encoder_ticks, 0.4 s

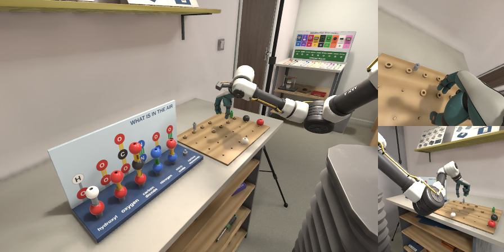R joints 14 37 101 11 -88 48, 475 -488 128, 0 1 -100, 70 -72 0, 48, tips 15 15 124, 24 78 126, 7 78 125, -10 40 66, -21 39 60. Torso joints 402. Base. Camera 338 391 520, 29 -84 -46, -95 -32 -2
2212,2472,3192,2172,1050,2590,48,15,15,124,24,78,126,7,78,125,-10,40,66,-21,39,60,402,0,0,2048

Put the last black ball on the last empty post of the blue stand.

2148,2582,3131,2203,1067,2786,48,15,15,124,24,79,126,7,78,125,-10,40,66,-21,39,60,402,0,0,2048
